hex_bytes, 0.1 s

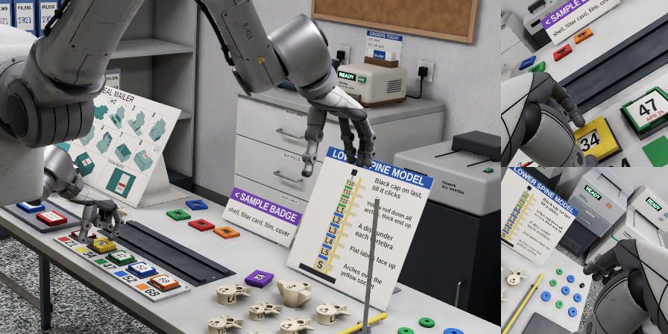R 153 381 1308, 0 100 0, 77 0 64, 104, tips 9 -10 133, 25 112 135, 7 113 135, -11 113 131. L -320 757 1827, 8 99 -7, -75 1 -66, 25, tips 15 -21 122, 17 -74 124, 7 -48 68, -11 -46 60. Base. Camera 782, 1 29 96, 100 -5 0

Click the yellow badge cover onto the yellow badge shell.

800800800800800800000800800800800800800800800800800800800800800800800800800E837F38A48257EF782835800800800800800800800800800
